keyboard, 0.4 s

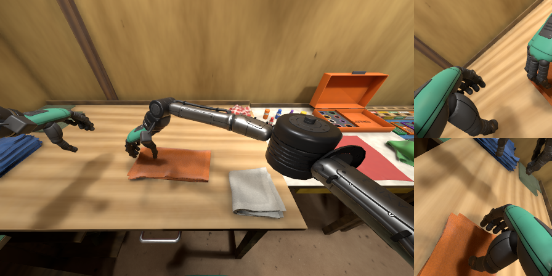R -230 383 340, -3 100 0, -100 -3 8, 59, tips 15 10 124, 21 84 126, 4 84 126, -13 84 122, -27 86 109. L -391 282 323, 2 97 24, -10 24 -97, 65, tips 15 -7 124, 21 -87 125, 4 -87 125, -13 -88 122, -28 -89 109. Base. Head 0 32. Camera 1261, 0 66 75, 100 0 0

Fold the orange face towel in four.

R> a6 f5 q1
